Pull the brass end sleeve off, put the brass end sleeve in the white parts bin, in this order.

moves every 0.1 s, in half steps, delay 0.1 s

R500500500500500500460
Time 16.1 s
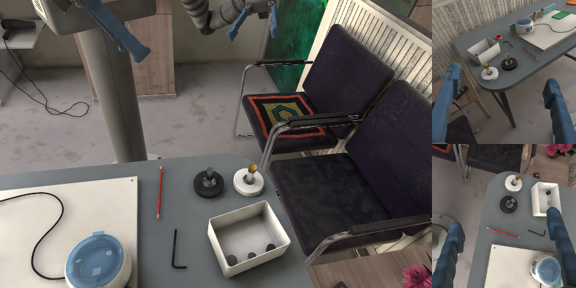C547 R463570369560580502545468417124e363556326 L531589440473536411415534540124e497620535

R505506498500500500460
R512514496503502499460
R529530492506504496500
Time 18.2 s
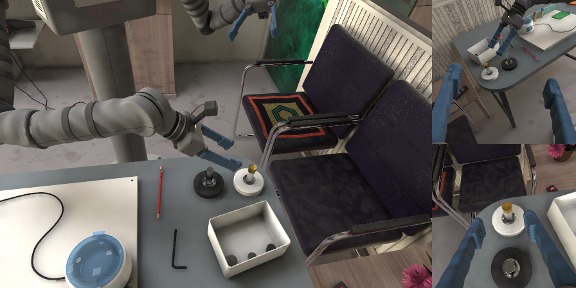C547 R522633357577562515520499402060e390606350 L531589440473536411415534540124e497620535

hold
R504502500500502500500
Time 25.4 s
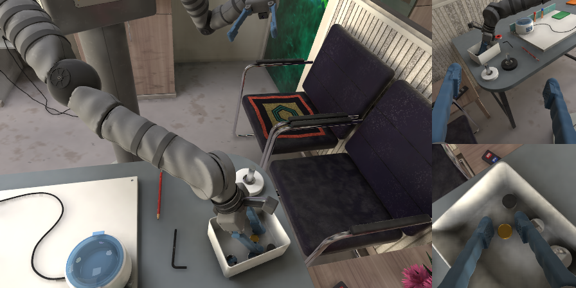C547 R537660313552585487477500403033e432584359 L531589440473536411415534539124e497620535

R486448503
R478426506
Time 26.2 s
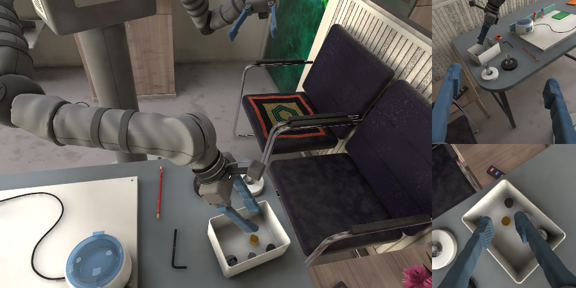C547 R527632316561577484476499403033e402586341 L531589440473536411415534539124e497620535

R468440509496498473500
R479458504497500481500
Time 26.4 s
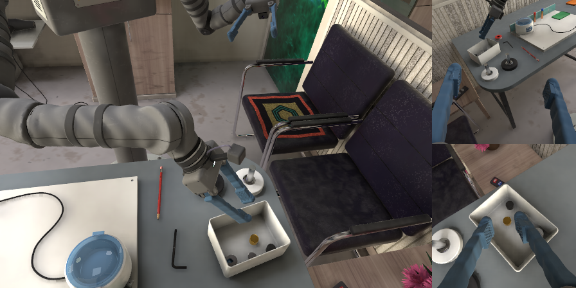C547 R524625317569570483476499403033e395589339 L531589440473536411415534539124e497620535

R490478503498500488500
R496492500
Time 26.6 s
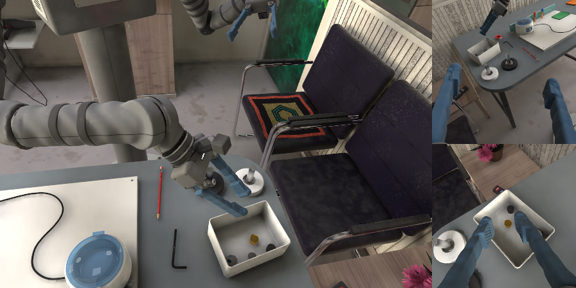C547 R522622317572567482476500403033e392590339 L531589440473536411415534539124e497620535

hold
hold
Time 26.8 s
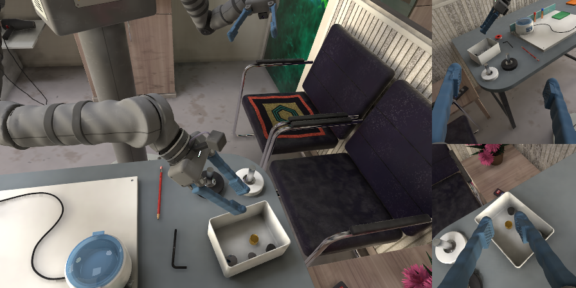C547 R521621317573565482476500403033e391590339 L531589440473536411415534539124e497620535

hold
hold
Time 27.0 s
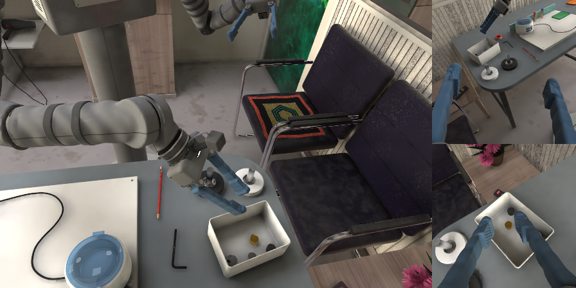C547 R521621317574565482476500403033e391590339 L531589440473536411415534539124e497620535

hold
hold
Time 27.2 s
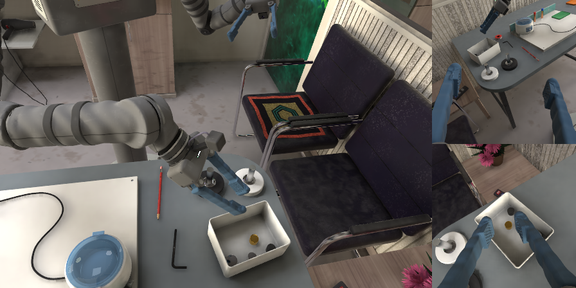C547 R521621317574565482476500403033e391590339 L531589440473536411415534540124e497620535

hold
hold
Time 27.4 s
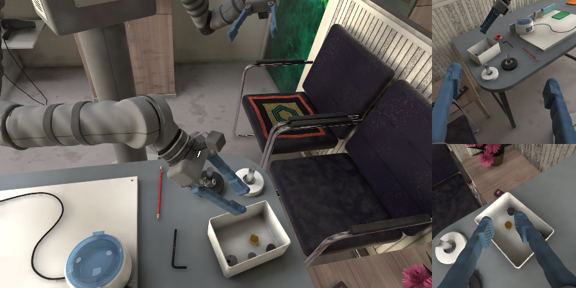C547 R521621317574565482476500403033e391590339 L531589440473536411415534540124e497620535

hold
hold
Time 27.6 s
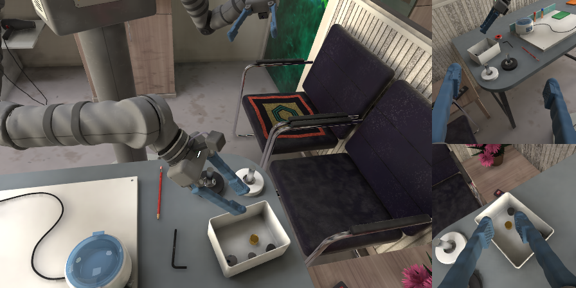C547 R521621317574565482476500403033e391590339 L531589440473536411415534540124e497620535

done
